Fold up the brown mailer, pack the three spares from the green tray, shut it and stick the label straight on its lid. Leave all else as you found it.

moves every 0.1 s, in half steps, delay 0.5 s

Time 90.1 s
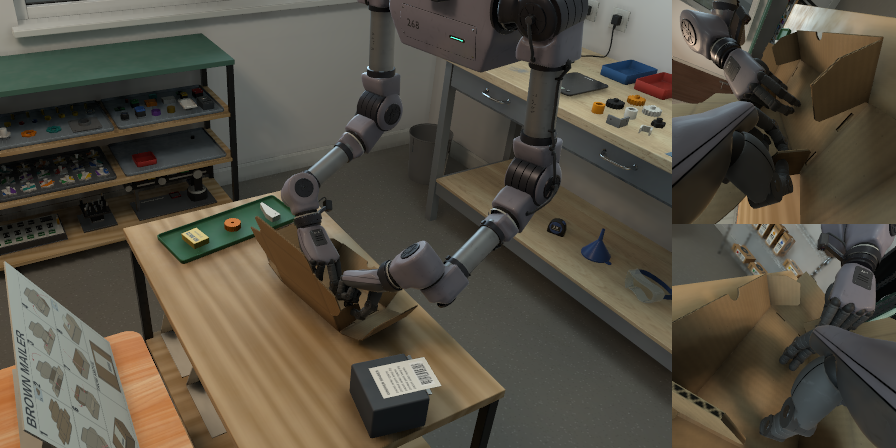C533 R499738550489599489560498420072t514502624i524589625m505589625r489541565l473537558e533662630 L516734517462590477562507422000t514463607i521450609m505455563r488457556l472459551e609662547

hold
R502506506t501515501i500495501m500493500r500500499
R502476503500500500500t502529498i499488500m500486498r500500498l500501498
R510438507t503541492i498480498m500480496r500500497 Lt505478488i499520484
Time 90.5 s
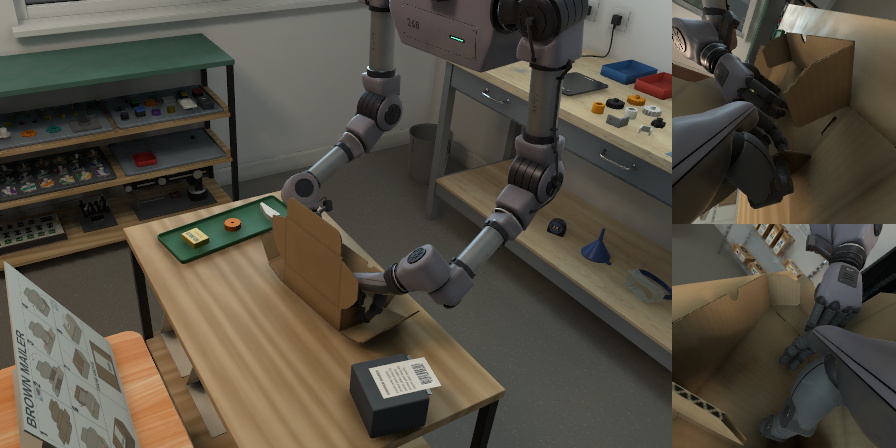C533 R499738550489599489560498420072t514502624i524588625m505589625r489541565l473537558e533662630 L517736518460588477562508422000t514463607i521451609m505455563r488457556l472459551e610662548

R519408518497500502500t503539488i498478496m500479495r500500497l500500498
R520414543490502507500t503528489i498480496m500480496r500500497l500500498
R511440547487502510500t498480507i500504502m500507504r500499504l500499503
R505472529492500506500t497473510i501507503m500508505
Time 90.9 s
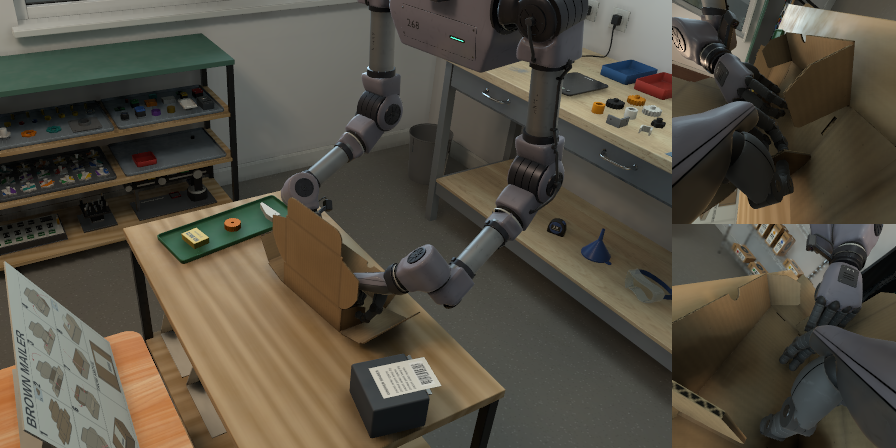C533 R499738550489599489560498420061t515509625i524586626m505585625r489541564l473538558e534663631 L518736518460588477562508422000t514463607i521451609m505455563r488457556l472459551e610662548

Rt498474508i501509503m500510504
Ri500503501
R500502503
R500500503 L500500503500500500500
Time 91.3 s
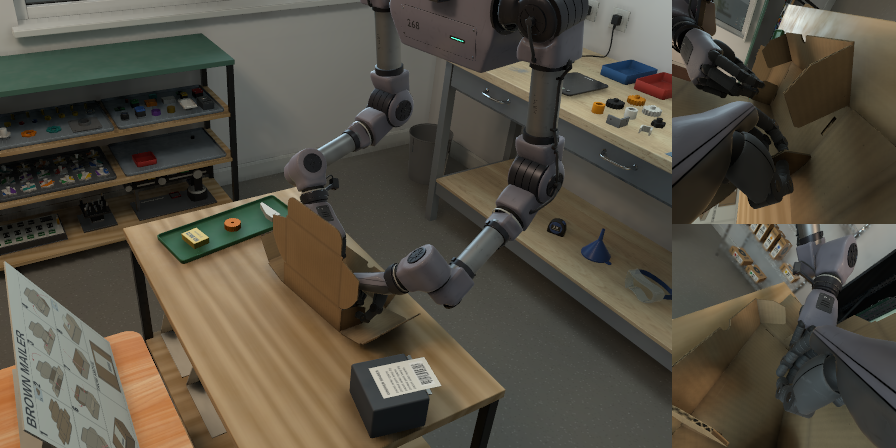C533 R502721555485598485559496419000t518552614i522561622m505559620r489541561l473538555e543661641 L518736518460589477562508422000t514463607i521451609m505455563r488457556l472459551e609662548

hold
hold
hold
hold
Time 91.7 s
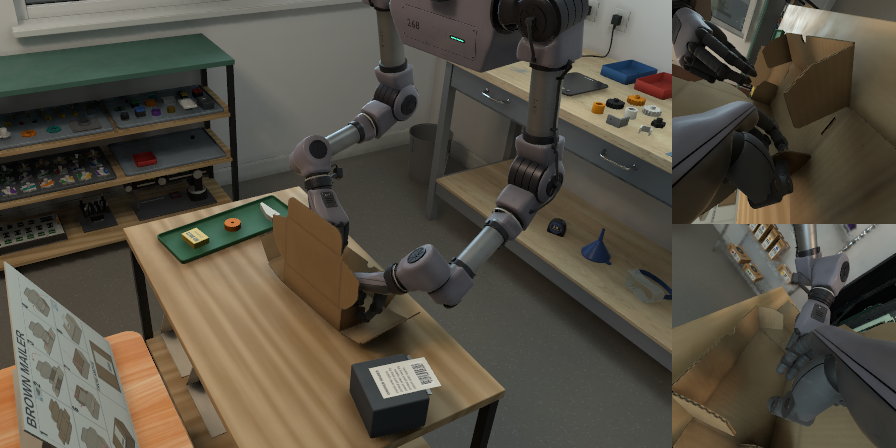C533 R503719557483597482559496420033t515523625i523571626m505571625r489540566l473537559e544660642 L518736518460589477562508422000t514463607i521451609m505455563r488457556l472459551e609662548

R501492517492502506500 L500508500
R501484532487502512500 L498512501
R503482543485502514500 L500516503500502497500
R502486542484502515500 L498516501
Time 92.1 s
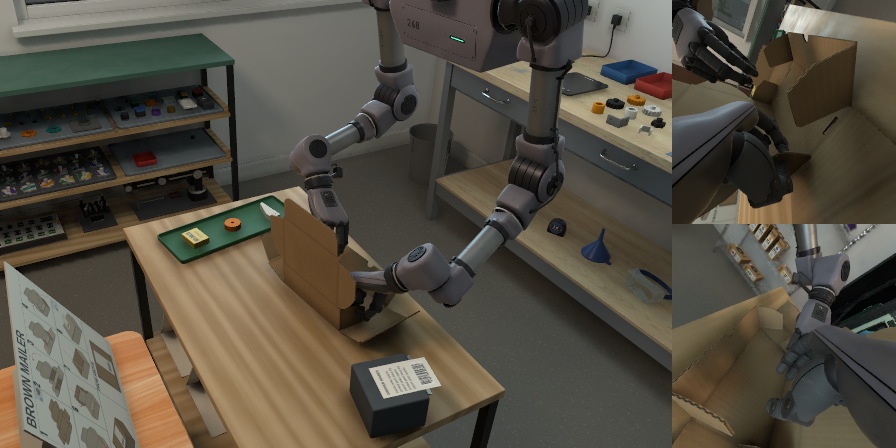C533 R502719557483597482559496420034t515522625i523571626m505571625r489540566l473537559e544660642 L517735518460588477562508422000t514463608i521451609m505455563r488457556l472459551e610662548

R507496545479500521500
R514510548474498525500
R515518546475498527500
R513526543475500527500
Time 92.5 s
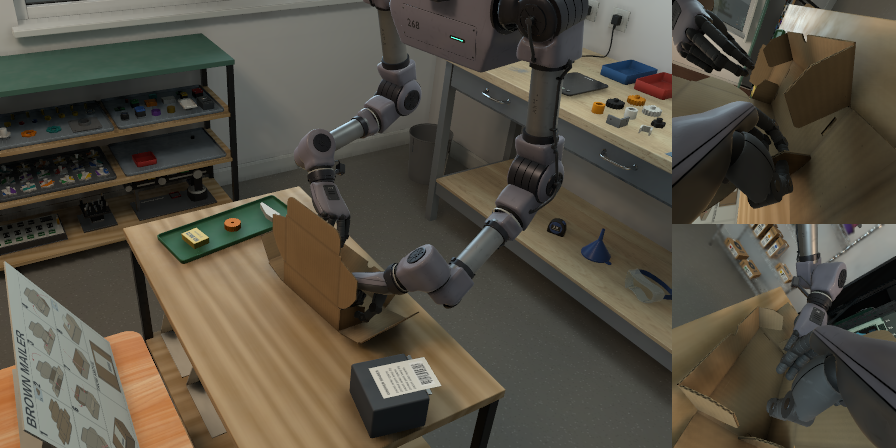C533 R503716562477594475559493419034t515522625i523571626m505571625r489540566l473537559e547658651 L517736518460589477562508422000t514463607i521451609m505455563r488457556l472459551e609662547

R500546530480500523500
R487566512485500519500
R476560491491500512500
R474546482
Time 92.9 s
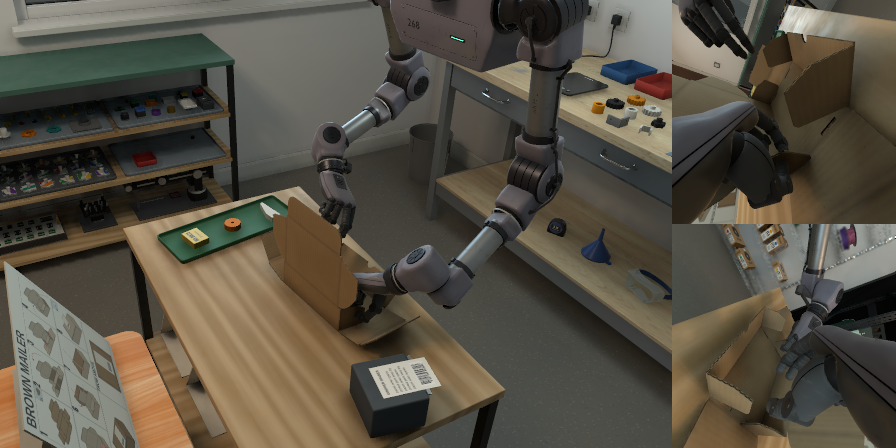C533 R504716571463584460561489421034t515522625i523571626m505571625r489540566l473537559e555652663 L517736518460589477562508422000t514463607i521451609m505455563r488457556l472459551e609662547

R479524486
R491508494
hold
R500500500
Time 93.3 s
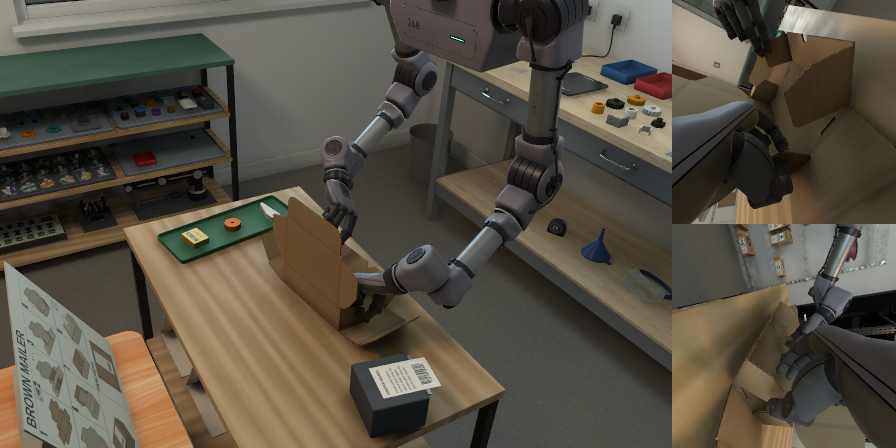C533 R502727574453573450562487423034t515522625i523571626m505571625r489540566l473537559e557652660 L517736518460589477562508422000t514463607i521451609m505455563r488457556l472459551e609662547

Rt500504500i500496500m500498500
Rt500507500i499493500m500495500
R498500501500502500500t500507500i499493500m500495500
Rt500506500i499493500m500495500
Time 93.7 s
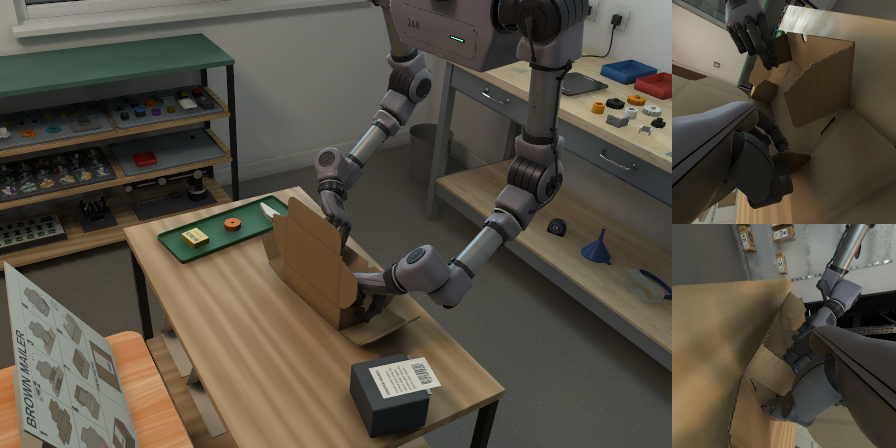C533 R499730572452573450562488423034t515522625i523571626m505571625r489540566l473537559e554654658 L517736518460589477562508422000t514463607i521451609m505455563r488457556l472459551e609662547

R500500503500502500500t500505500i499493500m500495500
R500500503500502500500t500505500i499493500m500495500
R498500501501502502500t500505500i499492499m500495500
R498500501501502502500t500505500i499492499m500495500
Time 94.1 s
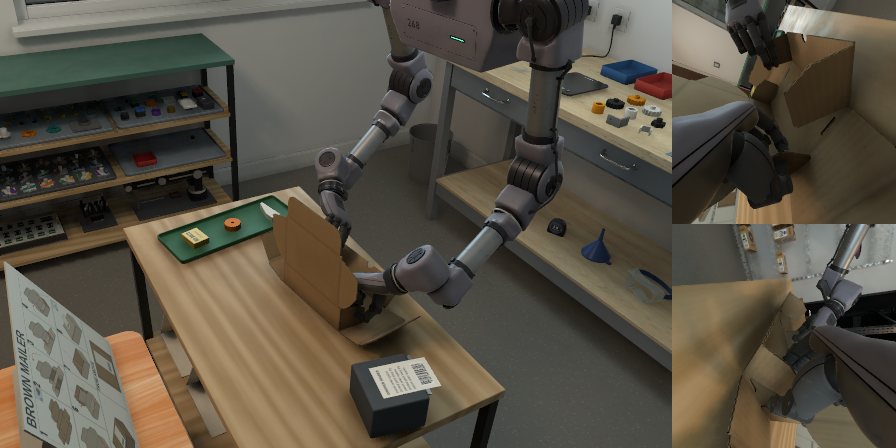C533 R500730572452573450562488423025t515527625i522566626m505568625r489540566l473537559e554654658 L517736518460589477562508422000t514463607i521451609m505455563r488457556l472459551e609662547

Rt500505500m500495500
R498500501500502500500t500506500m500494500
R498500501502502499500t500501500i500499500m500494500
R496500498502496496500t500500499m500494499
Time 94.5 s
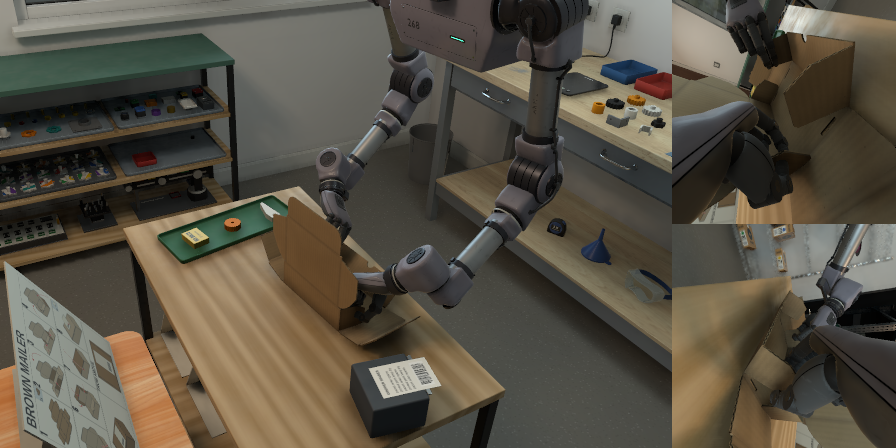C533 R499730572451573451561488422009t515534625i521557626m505561626r489540566l473537559e555654657 L517736518460589477562508422000t514463607i521451609m505455563r488457556l472459551e609662547

R494502495501490492500t501513495i499493497m500496497r500500499
R488506491507490482500t502525490i499488495m500494495r500500497l500500498
R484508489513492475500t504532486i499485494m500490494
R482512489518494471500i499485493m500489494r500500497l500500497
